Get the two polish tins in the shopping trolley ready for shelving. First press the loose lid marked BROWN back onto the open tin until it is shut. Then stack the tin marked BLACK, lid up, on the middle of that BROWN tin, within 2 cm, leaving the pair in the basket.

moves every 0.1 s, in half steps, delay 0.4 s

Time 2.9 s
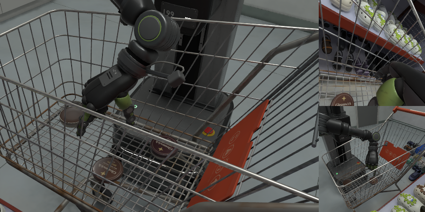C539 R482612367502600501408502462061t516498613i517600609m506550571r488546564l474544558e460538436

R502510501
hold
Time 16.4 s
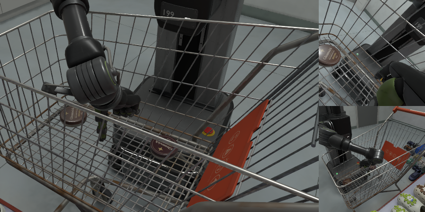C539 R485624387500600500539500592060t516498613i517599609m506550571r488546564l474544558e459555430

R561498502498560499500e467502522
R562496505500560500500e469500523
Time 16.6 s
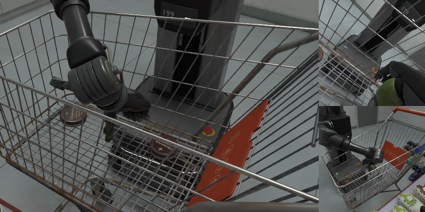C539 R492624386500600500557500582060t516498613i517599609m506550571r488546564l474544558e458555431

R556498504500554500500e477492520
R549496503498548499500e486482516
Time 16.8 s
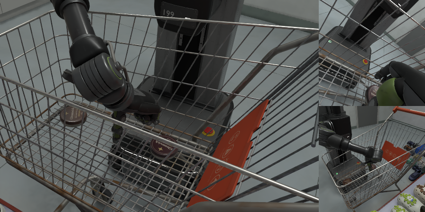C539 R498624385500600500573500568060t516498613i517599609m506550571r488546564l474544558e456554432

R537498502498538499500
R528498502498528499500
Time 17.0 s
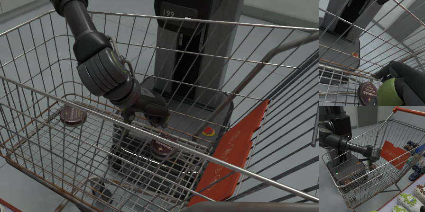C539 R504623385500600500586500551060t516498613i517599609m506550571r488546564l474544558e453554434

R516500503500516500500
hold
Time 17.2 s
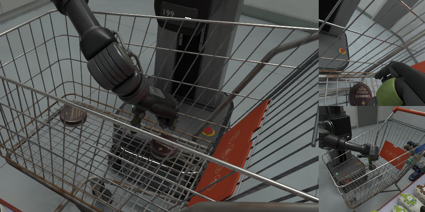C539 R510623386500600501595500532060t516498613i517599609m506550571r488546564l474544558e451554436

hold
hold
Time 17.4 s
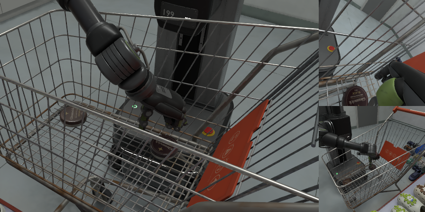C539 R514623386500600500598500518060t516498613i517599609m506550571r488546564l474544558e450552437

hold
R501526498
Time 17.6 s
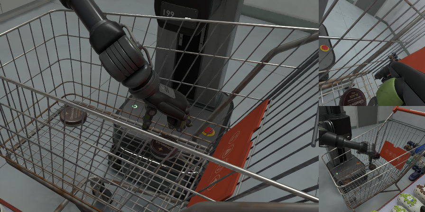C539 R516623386500600500599500511060t516498613i517599609m506550571r488546564l474544558e450551438

R500552496
R498562495
R497552496
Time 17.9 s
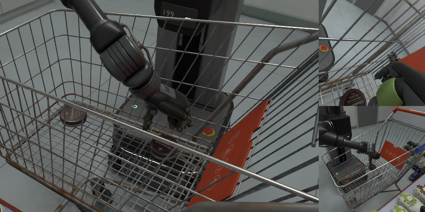C539 R516623386500600500599500511060t516498613i517599609m506550571r488546564l474544558e450551438

R501536498
R502524501t500503500i500498501
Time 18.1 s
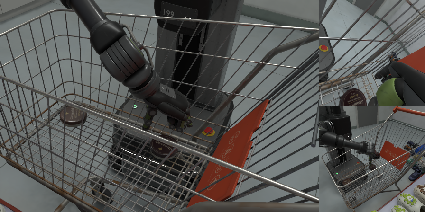C539 R516625386500600500599500511060t516498613i517599609m506550571r488546564l474544558e450551437

R502518501i500497501
R500516500t500507501i500493502m500500498r500500499l500500499
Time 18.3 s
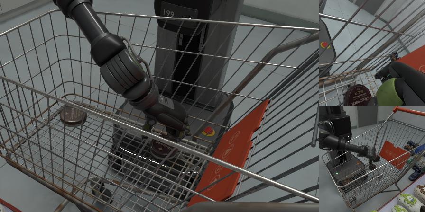C539 R516631385500600501599500511060t516498613i517599609m506550571r488546564l474544558e451555436

R500510500t500502500i500499501m500501500r500499500l500499500
Rt500504500i500497501m500500499r500500499
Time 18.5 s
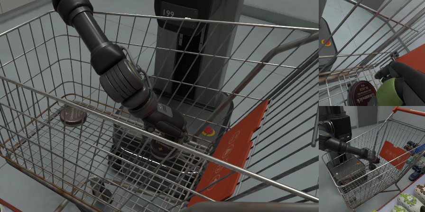C539 R516636385500600501599500511060t516498613i517599609m506550571r488546564l474544558e452557435

Rt500499499i500502499m500500501r500500501
Rt500499500i500497501
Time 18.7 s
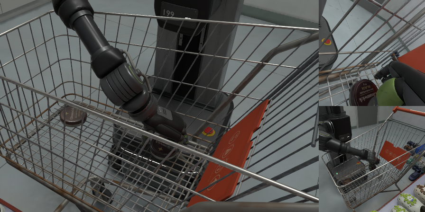C539 R516638385500600500599500511057t516500614i517598610m506550571r488546564l474544558e452559435

Rt500504500i500492502l500501500
Rt500511500i500488502
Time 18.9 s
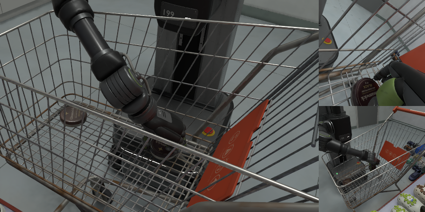C539 R516639385500600500599500511053t516503614i517594611m506550570r488546563l474544558e452559434

Rt500510500i500489502
Rt500499500i500499500r500500499
Rt501504501i501496501m500500499r500500498l500500499
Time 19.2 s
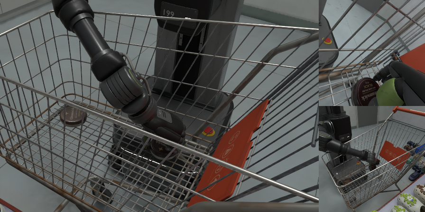C539 R516639385500600500599500511052t516503613i517593611m506550571r488546564l474543558e452559434

Rt501510501i501492501m500499497l500500498
Rt501512500r500500498l501500498
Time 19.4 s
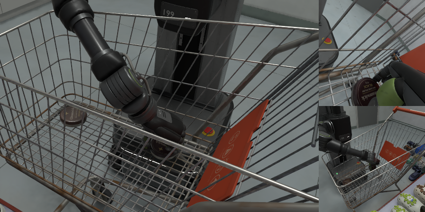C539 R516639385500600500599500511047t516506614i517588612m506550571r488546564l474544558e452559434

Rt501512500i500491501m500500497r500500498l501500498
Ri500490501m500500497r500500498l501500498
Rr500500498
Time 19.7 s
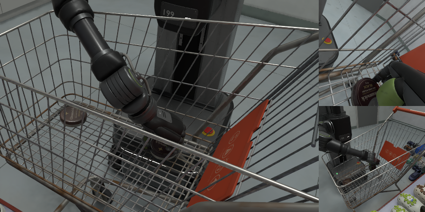C539 R516639385500600500599500511048t516505614i517587612m507550571r488546563l474544558e452559434

Rm500500497r500500498l500500498
hold
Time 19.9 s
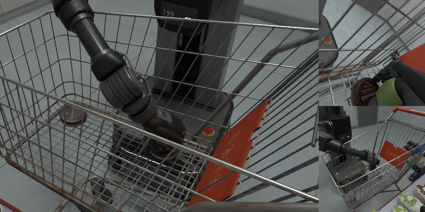C539 R516639385500600500599500511046t516506614i517587612m507549569r488546562l474544557e452559434

Rm500500497r500500498l500500498
hold
hold
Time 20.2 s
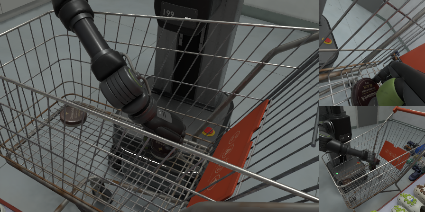C539 R516639385500600500599500511046t516506614i517586612m507549566r488546560l475544554e452559435

Ri501491501m500501498r500500498l500500499
R500502500
hold
R502500501
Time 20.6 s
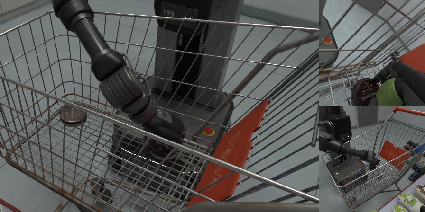C539 R516639385500600500599500511046t516506614i517586612m507549563r488546558l475544553e452559435

hold
R500492500500498500500
R498476499500492500500
R491462500500480500500
R480454504500460500500
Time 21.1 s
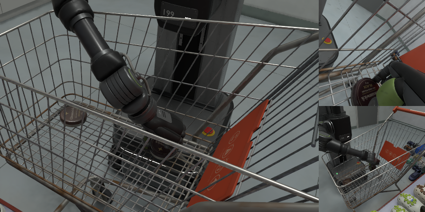C539 R516639385500600500599500511046t516506614i517586612m507550561r488546557l475544552e452559434

R471458506500444500500
R462466506500440500500
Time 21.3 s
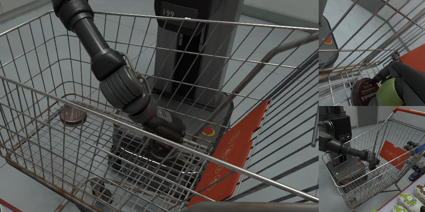C539 R516638385500600500599500512046t516506614i517586612m507550561r488546557l475544552e452559435

R455476507500438500500
R451484510500440500500
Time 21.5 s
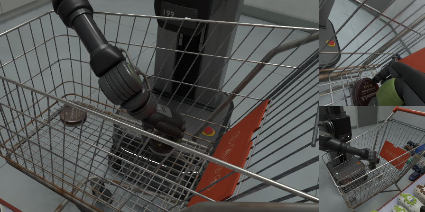C539 R515634385500600500598500521046t516506614i517586612m507550561r488546557l475544552e452558435

R449488509502438501500
R449492509501438503500
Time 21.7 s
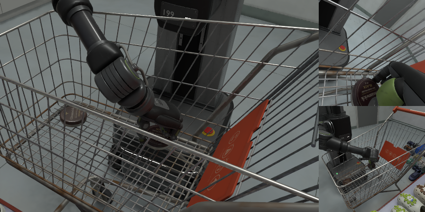C539 R511630386500600500591500541046t516506614i517586612m507550561r488546557l475544552e453558434

R448494511499438502500
R449496514500440500500
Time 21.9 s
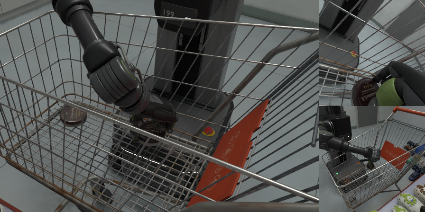C539 R506628387501600500580500560046t516506614i517586612m507550561r488546557l475544552e455558433

R448494515502440501500
R450494516501440503500
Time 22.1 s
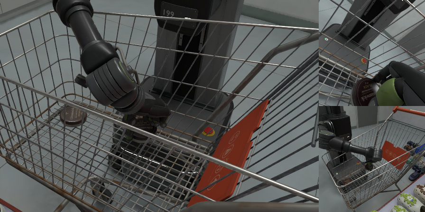C539 R501627387501600500565500576046t516506614i517586612m507550561r488546557l475544552e456558431

R449494520499438502500
R450494521500440500500
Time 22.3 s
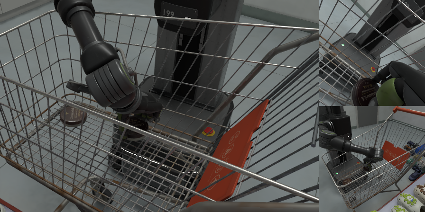C539 R495626389501600499547500588046t516506614i517586612m507550561r488546557l475544552e458558430

R451494523502440501500
R453494524501440503500
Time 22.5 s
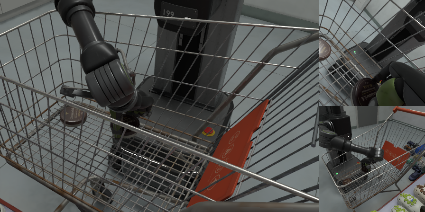C539 R490626390501600500528500596046t516506614i517586612m507550561r488546557l475544552e458558430

R455494525499440502500
R456494528500440500500e483460523
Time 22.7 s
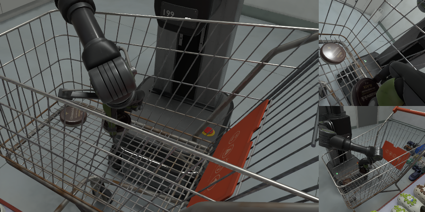C539 R485626392501600500506500600046t516506614i517586612m507550561r488546557l475544552e458556431

R455494530500440500500e483456527
R457494530500440500500
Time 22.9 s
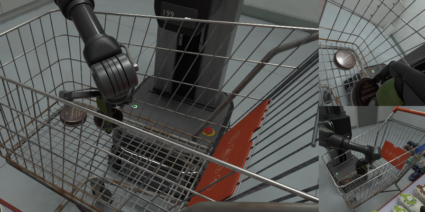C539 R479625394500600500484500599046t516506614i517586612m507550561r488546557l475544552e456555432

R457494530500440500500
R457494530501440503500
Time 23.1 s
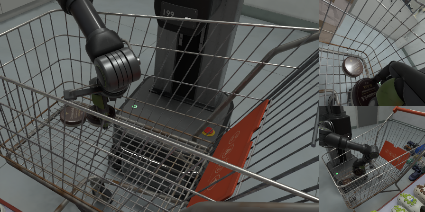C539 R475625397500600500463500593046t516506614i517586612m507550561r488546557l475544552e454552434

R459494530501444503500
R467494527500452500500
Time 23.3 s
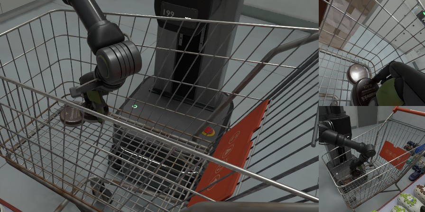C539 R470624400501600500444501583046t516506614i517586612m507550561r488546557l475544552e452547437

R475496521500462500500
R480496515500472500500
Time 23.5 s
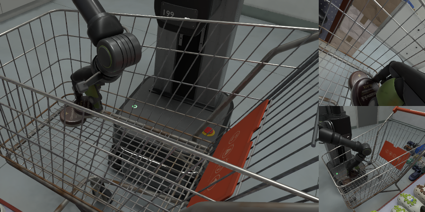C539 R465624403501600500427501569046t516506614i517586612m507550561r488546557l475544552e448544442

R487498509502482501500
R496498505
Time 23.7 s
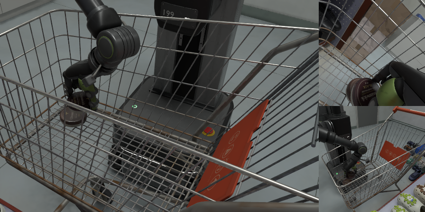C539 R461623406500600500415500553046t516506614i517586612m507550561r488546557l475544552e445542446

hold
hold
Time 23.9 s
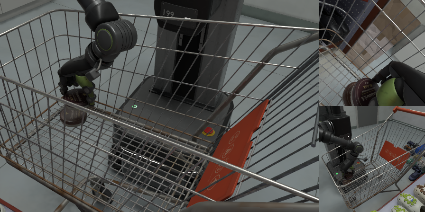C539 R459623408500600500409500542046t516506614i517586612m507550561r488546557l475544552e442541451

hold
R495520502
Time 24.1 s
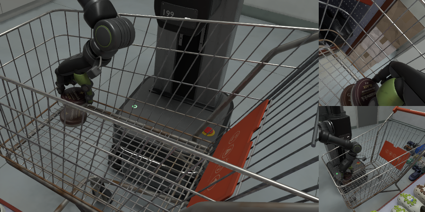C539 R457623409500600500407500537046t516506614i517586612m507550561r488546557l475544552e441540453

R489542504
R489548504
R493540501
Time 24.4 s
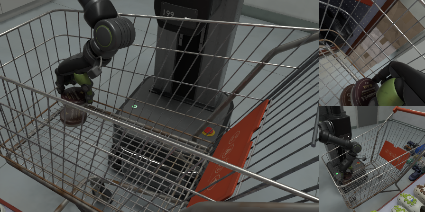C539 R457623409500600501407500537046t516506614i517586612m507550561r488546557l475544552e441540453

R497528501
R500520500t501509500i500494500r500501499
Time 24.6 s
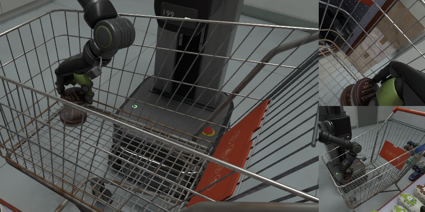C539 R457624409500600500407500537046t516506614i517586612m507550561r488546557l475544552e441540453

R502510501t500503500i500498500r500500499
R502504501t500499500i500501500r500499500
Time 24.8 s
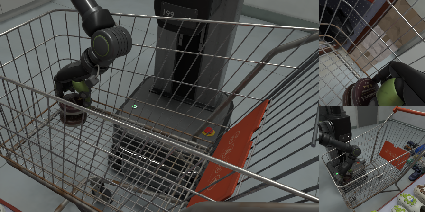C539 R456630409500600501407500537046t516506614i517586612m507550561r488546557l475544552e441543452

Ri500502500r500499500
Rt500499501i500503500
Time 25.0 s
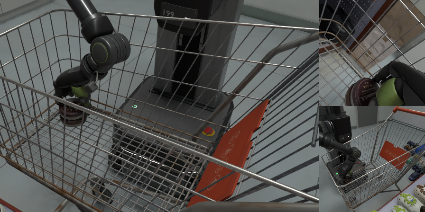C539 R455633409500600501407500537046t516506614i517586612m507550561r488546557l475544552e441544451

R500500500t500499500i500503499
Rt500497500i500507498m500500501r500500501l500500501
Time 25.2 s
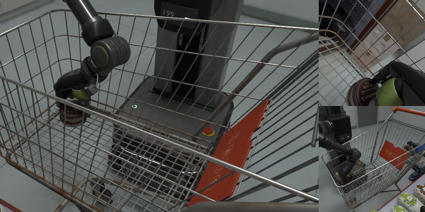C539 R455634409500600501407500537047t516504613i517586612m507550561r488547556l475544552e441545450

Rt500497500i500514497m500500505r500500503l500500503
Rt500497500i500515496l500499503
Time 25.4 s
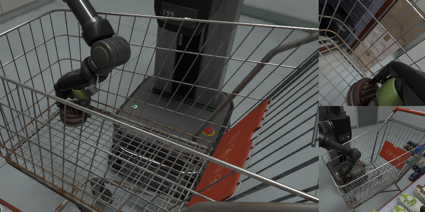C539 R455635410500600501407500537049t516503613i517587612m507550561r488546556l475544552e441545450

Ri500509498m500500505r500500505l500500504
R502496501i500502499m500500505l500500503
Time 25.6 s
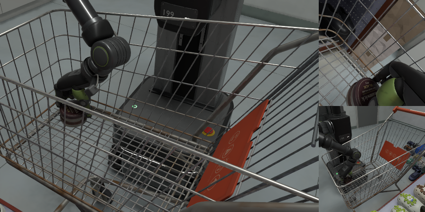C539 R455635410500600501407500537051t516502614i517588612m507550561r488546556l475544552e441545450

R502490501t501500500r500501503
R502480501t501501500m500500503r500501502l500500502
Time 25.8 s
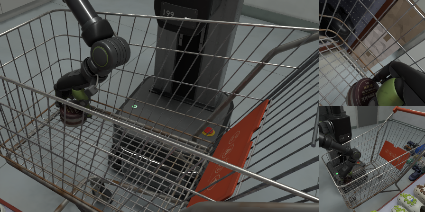C539 R455635410500600501407500537054t516500614i517591612m507550563r488546557l474544553e441545450

R501462498
R501442498r500500501
